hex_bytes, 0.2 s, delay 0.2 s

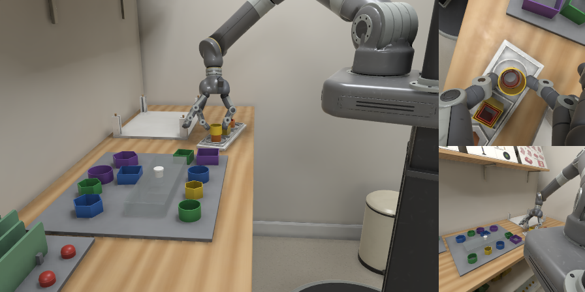R -16 392 1297, 3 94 -33, -98 -4 -20, 42, tips 0 -34 176, 30 108 169, 0 31 178, -30 109 169. Camera 472, 0 35 94, 100 1 0

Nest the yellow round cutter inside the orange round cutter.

7D47F887F800800800D2D800800800800800800800800800800800800
